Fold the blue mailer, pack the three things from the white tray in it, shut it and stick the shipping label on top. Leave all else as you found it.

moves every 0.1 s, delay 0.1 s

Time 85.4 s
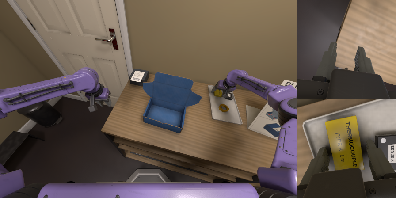C552 R630653384510594532595500469066e614569289 L445625337501598517600500493034e382559273 E500552

hold
hold
R500500500500500500497
hold
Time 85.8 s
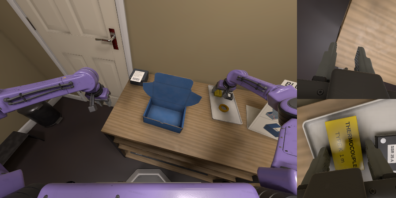C552 R630653384510594532595500469063e614569289 L445625337501598517600500493034e382559273 E500552

R500500500500500500497
hold
R500500500500500500497
hold
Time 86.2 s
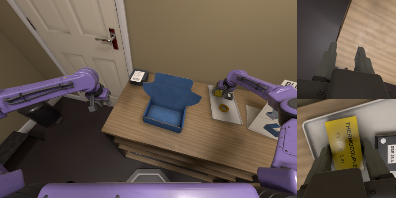C552 R630653384510594532595500469057e614570289 L445625337501598517600500493034e382559273 E500552

R500500500500500500497
hold
R500500500500500500497
hold
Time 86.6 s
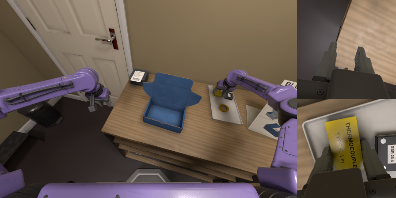C552 R630653384510594532595500469051e614570289 L445625337501598517600500493034e382559273 E500552

R500500499500500500497
hold
hold
R500500500
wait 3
R498476495
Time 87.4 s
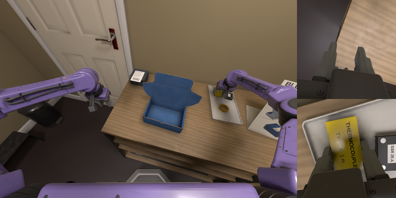C552 R630653384510594532595500469048e614570289 L445625337501598517600500493034e382559273 E500552

R495454487e518472477
R487446471499500500500e527466463
R479457455498500501500e530472455
R472472444497501501500e530482451
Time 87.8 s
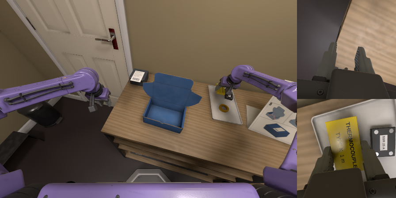C552 R628641379510594532595500469048e620562282 L445625337501598517600500493034e382559273 E500552

R469484440496501501500e528493449
R467490438495501502500e525503451
R466491437495500502500e522513453
R466490437495500502500
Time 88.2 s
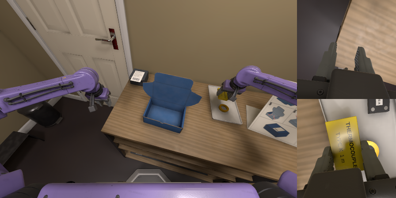C552 R617632358510595529595500468048e630558263 L445625337501598517600500493034e382559273 E500552

R465491437495500502500
R464491439494500502500
R461492441494500502500
R454493448494500502500
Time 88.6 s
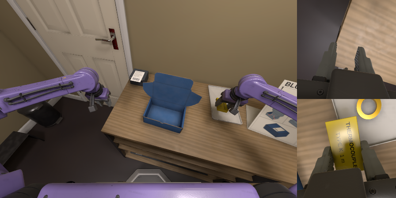C552 R605629336507597524595501468048e637568247 L445625337501598517600500493034e382559273 E500552

R446495456494500502500
R438498467494500501500
R434500478494500501500
R432501491e477436554
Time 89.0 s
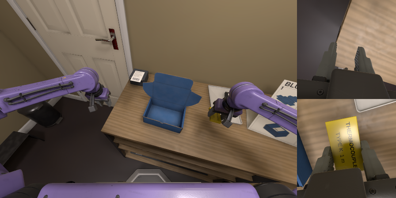C552 R586627319505598518595501468048e637570245 L445625337501598517600500493034e382559273 E500552

R432500503500500500500e464440561
R431501514503500500500e454449564
R432501521505500499500e446458562
R432500525506500499500e441469558
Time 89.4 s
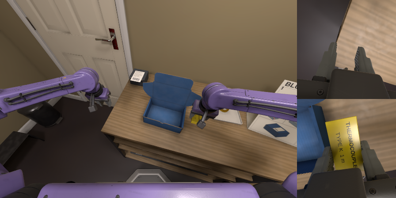C552 R562627319507598516595499468048e625547266 L445625337501598517600500493034e382559273 E500552

R432500526507499499500e438477551
R433500526507499499500e436484544
R433500526508499499500e435490537
R433500526508500499500e435495531
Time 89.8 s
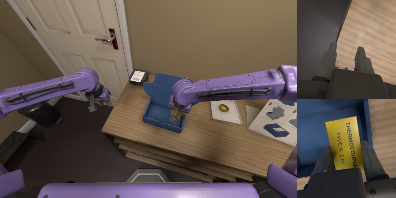C552 R538627328510597524595498468048e602537286 L445625337501598517600500493034e382559273 E500552

R437500525507500499500e438500525
R456500516
R478500507
R495499502
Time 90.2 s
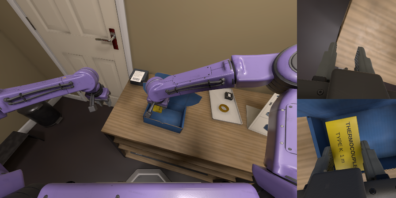C552 R516627337512594531595499467048e580536296 L445625337501598517600500493034e382559273 E500552

R500499500501499501500
hold
hold
R500517501
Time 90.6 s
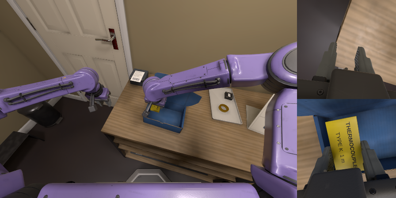C552 R515627337511594532595500468048e579536296 L445625337501598517600500493034e382559273 E500552

R501534502e494517511
R501547501e491524515
R501547501e490525514
R500542500e490522511
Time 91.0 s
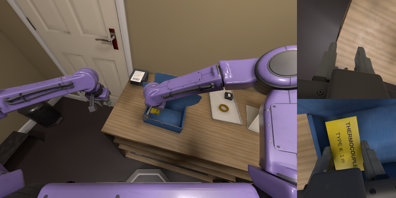C552 R515637338511594532595500468048e577541299 L445625337501598517600500493034e382559273 E500552

R500534499e492519509
R500524499
R501516500
R500508500
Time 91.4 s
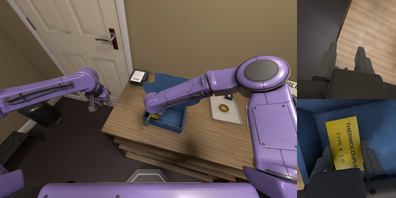C552 R515651337511594532595500468048e574548303 L445625337501598517600500493034e382559273 E500552

R499503500500500500509
hold
R500500500
hold
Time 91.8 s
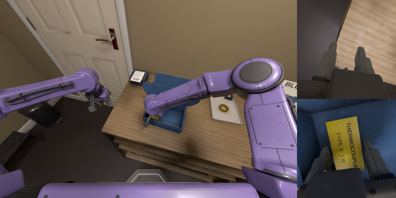C552 R515653338511594532595500468057e573550304 L445625337501598517600500493034e382559273 E500552

hold
hold
R500476500
R500452500e513473487
R502436499e519467482
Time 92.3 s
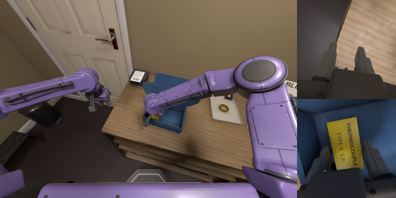C552 R515648338511594532595500468057e573548303 L445625337501598517600500493034e382559273 E500552

R507437496e523470480
R524452490497500501500
R542469483495500501500
R556486478494500502500e559496472
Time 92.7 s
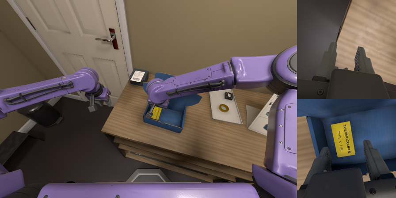C552 R520628336510595531595500468057e583537296 L445625337501598517600500493034e382559273 E500552

R561495475493500502500e563504468
R563499474493500502500e564512464
R563500474493501502500e561516458
R562500474493501501500e559522453
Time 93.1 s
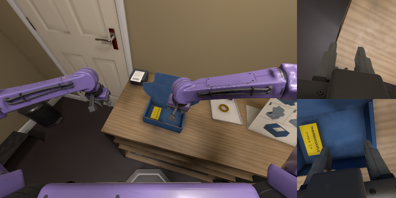C552 R542625327507597524595501469057e605537284 L445625337501598517600500493034e382560273 E500552

R562501474492500501500e555529448
R563501477493500501500e551538444
R564501482495500501500e545548441
R564501491
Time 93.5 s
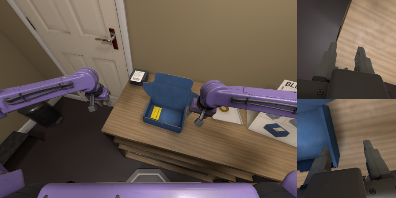C552 R565625319505599516595501468057e626547265 L445625337501598517600500493034e382560273 E500552

R565501501500500499500
R564502512502500498500
R563503521504501497500
R561505529505501497500
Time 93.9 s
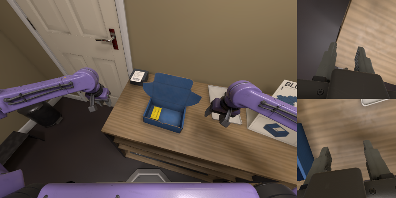C552 R588625320504598517595501469057e637568246 L445625337501598517600500493034e382559273 E500552

R558507535505502497503
R554510540504503497500
R551512543504503497500
R550512546505503497500
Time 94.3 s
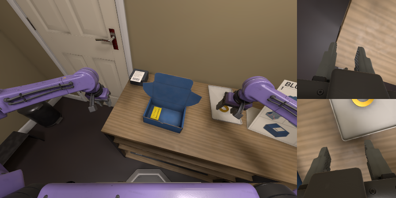C552 R608628333507597522594501466060e637573243 L445625337501598518600500493034e382559273 E500552

R550512546505503497503
R550512546505503498500
R549512546505503498500
R549512547505502498500
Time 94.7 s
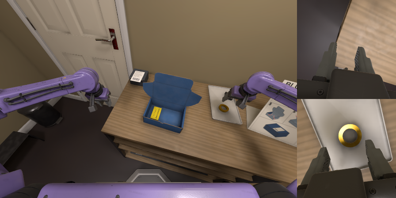C552 R626633350510596527593500463063e635562253 L445625337501598518600500493034e382559273 E500552

R545511545505502497500e484496539
R531508531
R515504515503501499500
hold
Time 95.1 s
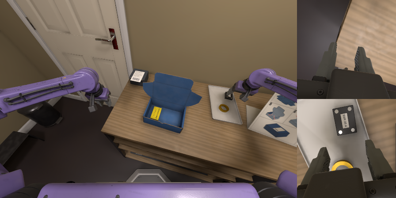C552 R640636363513594530592500461063e629559266 L445625337501598517600500493034e382559273 E500552

hold
hold
R506507513500500500497
R511515525
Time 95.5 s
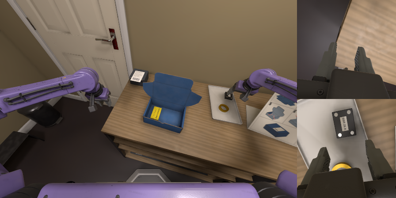C552 R641636364513594532592501460061e629559267 L445625337501598517600500493034e382559273 E500552

R512523532500500500497
R510526529
R506526519500500499500
R503523508
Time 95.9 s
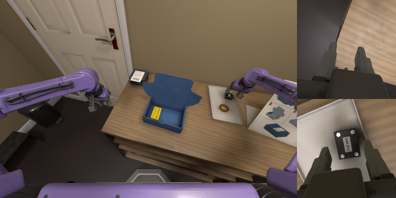C552 R645645374513594531592501460057e623563279 L445625337501598517600500493034e382559273 E500552

R501519502
R501514500
R500509500
hold
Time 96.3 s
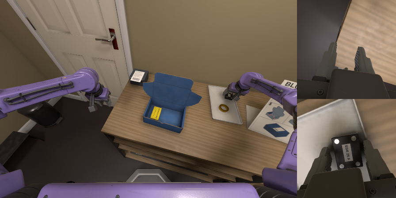C552 R646651376514594531592500460057e620568283 L445625337501598517600500493034e382559273 E500552

hold
hold
R500501500500500500497
hold
R500501500500500500497
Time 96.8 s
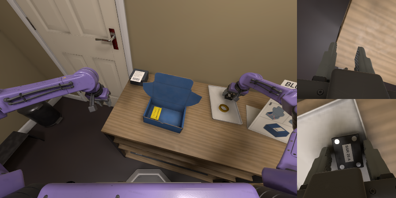C552 R646652376514594531592500460054e619568283 L445625337501598517600500493034e382559273 E500552

hold
R500500500500500500497
hold
R500499500500500501497
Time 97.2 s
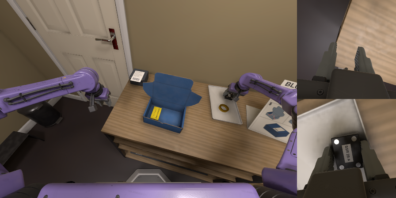C552 R646652376514594531592500460048e619568283 L445625337501598517600500493034e382559273 E500552

hold
R500500500500500500497
R500500500
hold
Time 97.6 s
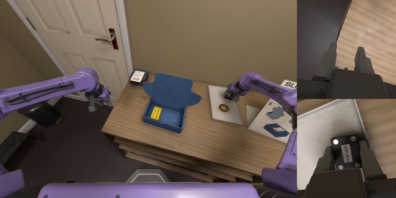C552 R646652376513594531592500460044e619568283 L445625337501598517600500493034e382559273 E500552

hold
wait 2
R498476495
R493455487e517475474
R482447474500499501500
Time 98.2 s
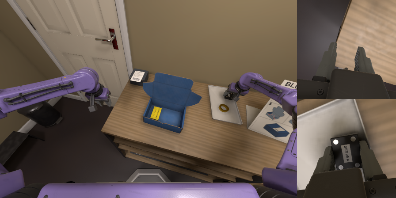C552 R645650375514594531592500460044e620567282 L445625337501598517600500493034e382559273 E500552

R470457461498499501500
R460472453497498501500
R454484450496498501500
R452490448495497502500e520511455
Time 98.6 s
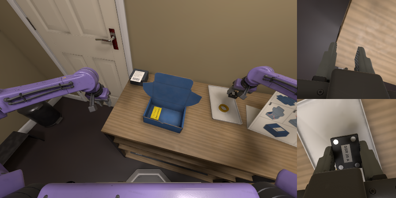C552 R636634364513595530592500462044e629557267 L445625337501598517600500493034e382559273 E500552

R451491448495497502500e517518458
R451491448495497502500e514527463
R450491448496497502500
R450492449495497502500
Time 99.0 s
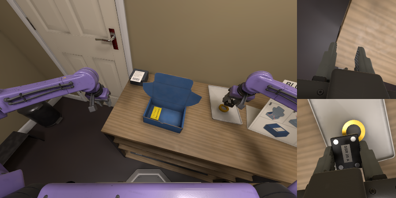C552 R619630344510596526594500465044e636563251 L445625337501598517600500493034e382559273 E500552

R449492451495498502500
R445493455495498502500
R441495461494499502500
R436497469494499502500
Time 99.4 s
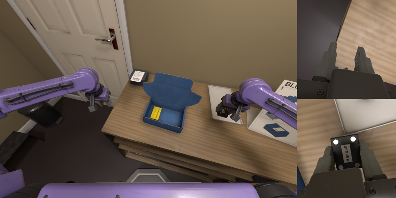C552 R600628326507598521595500467044e637575242 L445625337501598517600500493034e382559273 E500552

R434499477495499502500
R432500491498500501500
R432500504502500500500e465434558
R433499519506500498500e453443564
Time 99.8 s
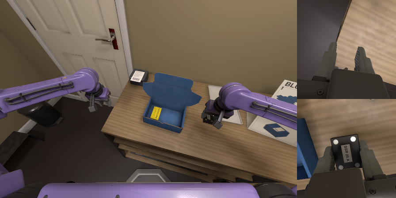C552 R577627318506599516595500468044e634557253 L445625337501598517600500493034e382559273 E500552

R435499528509499498500e445457562
R437499534512499497500e441467557
R440499534512499498500e443477548
R458500523509499499500
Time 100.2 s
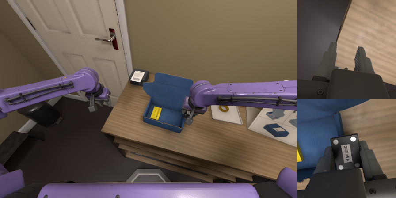C552 R553627327510596525595498468044e615538276 L445625337501598517600500493034e382559273 E500552

R478499511
hold
R500499500
R500500499500500501500
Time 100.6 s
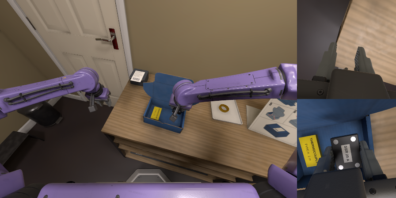C552 R543627332511594533595500468044e604535284 L445625337501598517600500493034e382559273 E500552

R500503500
R500517500
R500533500e494514514
R500544500e491520520
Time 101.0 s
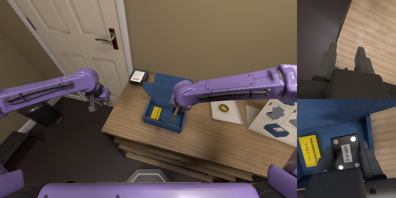C552 R543629333510594532595500468044e604536284 L445625337501598517600500493034e382559273 E500552

R500546500e491522520
R500541500e491521517
R500535499e492518514
R500524499e494514510
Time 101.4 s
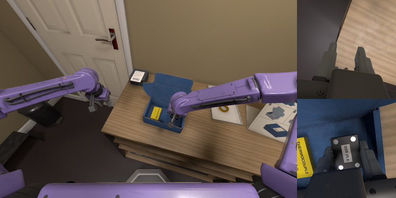C552 R543645332511594532595500468044e600544291 L445625337501598517600500493034e382559273 E500552

R500515500e496509506
R500508500
R500503500500500500508
hold
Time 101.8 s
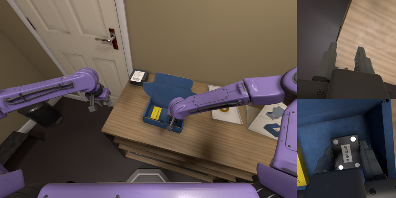C552 R543652333510594532595500468045e599547294 L445625337501598517600500493034e382559273 E500552

R501500500
hold
hold
R500500500
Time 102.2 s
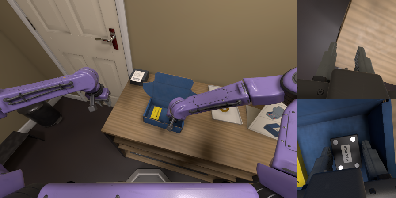C552 R543652333511594532595500468052e599547294 L445625337501598517600500493034e382559273 E500552

hold
hold
R500475500
R501449499e512474479
R504433496499500500500e520470470
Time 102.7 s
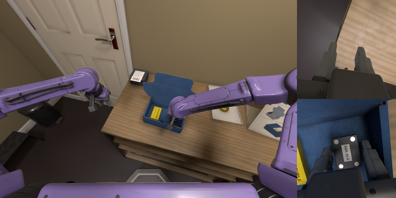C552 R543647333511594533595500468052e599546293 L445625337501598517600500493034e382559273 E500552

R511436491498500501500
R529454482494500502500
R546474473490500503500e551507450
R559491466488500503500e558526444
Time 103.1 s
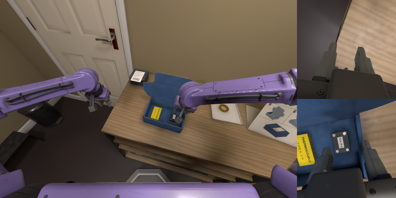C552 R550627329509595529595501468052e609537281 L445625337501598517600500493034e382559273 E500552

R563498466487500504505e556540440
R565503477488500503500e547548443
R565507491489499503507
R565510509492499502500
